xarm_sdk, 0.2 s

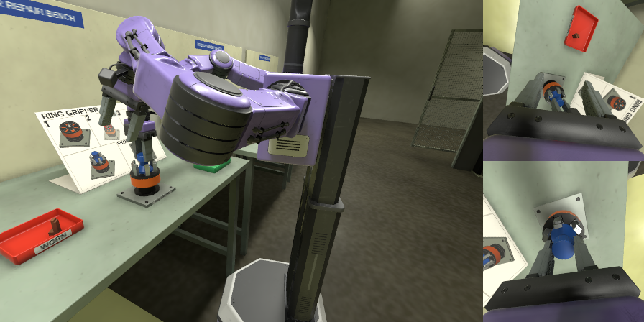R 514 125 144, 0 0 -100, -93 37 0, 37. L 466 287 283, 38 4 -93, 92 -12 37, 70. Base. Camera 93 775 432, 12 -92 -38, -99 -15 6
right.set_servo_cartesian([513.7, 125.0, 144.3, 179.9, 0.0, -111.8])
right.set_gripper_position(335)
left.set_servo_cartesian([465.9, 286.6, 282.7, 158.1, -4.5, 84.4])
left.set_gripper_position(634)
base.move(0.0, 0.0, 0.0)

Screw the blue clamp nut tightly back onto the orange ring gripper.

right.set_servo_cartesian([513.3, 126.1, 144.2, 179.9, 0.0, -111.4])
right.set_gripper_position(471)
left.set_servo_cartesian([465.9, 287.3, 282.5, 158.1, -4.5, 84.4])
